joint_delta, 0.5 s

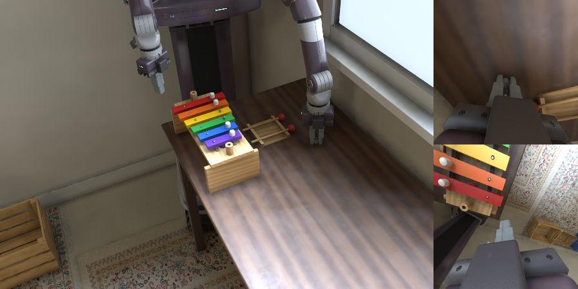R joints -3 41 4 128 2 7 -44, 357 -169 935, 1 0 -100, 71 -70 0, 0. L joints 15 82 11 64 0 24 -29, 485 309 736, 0 0 -100, -24 -97 0, 15. Torso joints 786. Base. Camera 1608 -56 1743, -76 3 -65, 12 99 -10

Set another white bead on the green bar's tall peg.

L465386527601501486535485 B500500500
